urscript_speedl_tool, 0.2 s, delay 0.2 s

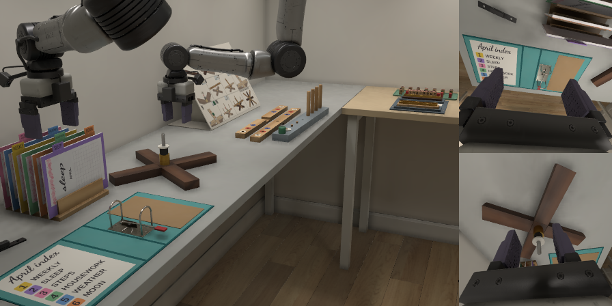R -158 373 1453, 0 100 0, 89 0 -45, 52. L -371 280 1034, 0 100 0, 44 0 90, 94. Base. Camera 518, -1 32 95, 100 2 0

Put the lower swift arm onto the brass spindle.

speedl(in_tool([0.240, 0.022, 0.023, -0.01, 0.02, -0.02]), a=5) # right
rq_move(115) # right
speedl(in_tool([0.000, 0.000, 0.000, 0.00, 0.00, 0.00]), a=5) # left
rq_move(0) # left
set_base([0.000, 0.000, 0.00])
